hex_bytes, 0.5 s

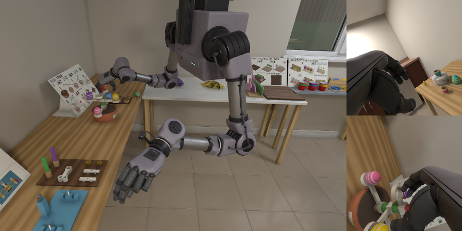R -395 493 1196, -13 86 49, -97 0 -26, 61, tips 15 9 124, 24 85 125, 5 85 126, -11 40 66, -27 38 59. L -107 437 363, -38 77 -51, 25 62 74, 41, tips 15 -19 124, 23 -75 126, 5 -74 125, -11 -40 66, -27 -38 59. Base. Camera 733, 2 48 88, 100 -4 0

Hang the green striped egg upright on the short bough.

7295D195A7F07AB80C5D280080080080080080080080080080080080080080080080080080080080080093A800800800800800800800800800800800800800800800800800800
